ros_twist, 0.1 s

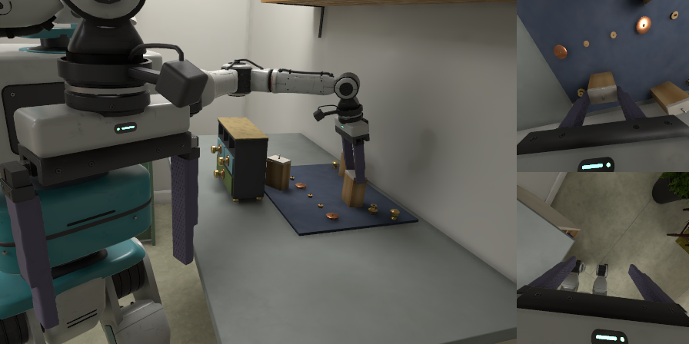R 430 -96 260, 0 0 -100, 0 -100 0, 128. L 215 729 97, 14 19 -97, -81 58 0, 63. Base. Camera 735 -245 497, -63 69 -36, 72 69 6

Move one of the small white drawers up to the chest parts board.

right_twist: {linear: {x: 0.000, y: 0.000, z: 0.000}, angular: {x: 0.00, y: 0.00, z: 0.00}}
right_gripper: {position: 0.128}
left_twist: {linear: {x: 0.000, y: 0.000, z: 0.000}, angular: {x: 0.00, y: 0.00, z: 0.00}}
left_gripper: {position: 0.076}
cmd_vel: {linear: {x: 0.000, y: 0.000}, angular: {z: 0.00}}
